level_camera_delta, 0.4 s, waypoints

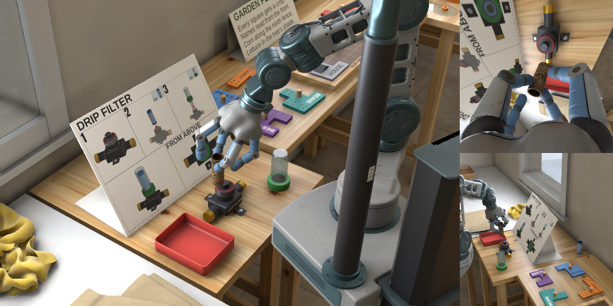R -25 924 1190, -44 90 -5, 11 0 -99, 23, tips 0 -21 158, 42 0 158, 0 22 159, -42 0 157. Base. Camera 1099, 0 61 80, 100 0 0

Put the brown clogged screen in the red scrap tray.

R453516399500470501485t500509496i500500500m500487495r500500500 B500500500
